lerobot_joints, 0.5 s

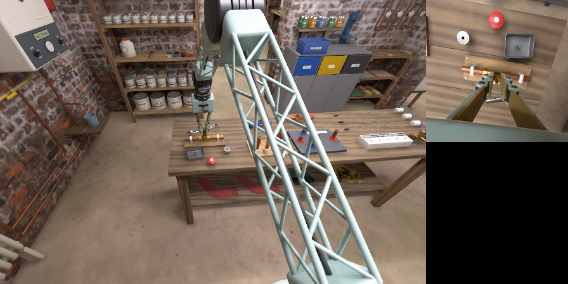R joints -11 55 81 0 44 10, 929 180 102, 0 0 -100, -2 100 0, 18. Torso joints 161. Camera 62 203 815, 73 -7 -68, -9 -100 0
{"j1.pos": -11.4, "j2.pos": 54.8, "j3.pos": 81.1, "j4.pos": -0.2, "j5.pos": 43.9, "j6.pos": 10.2, "grip.pos": 10, "t1.pos": 160.6}

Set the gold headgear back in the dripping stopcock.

{"j1.pos": -11.2, "j2.pos": 54.9, "j3.pos": 81.2, "j4.pos": 0.4, "j5.pos": 43.7, "j6.pos": 55.6, "grip.pos": 0, "t1.pos": 160.5}
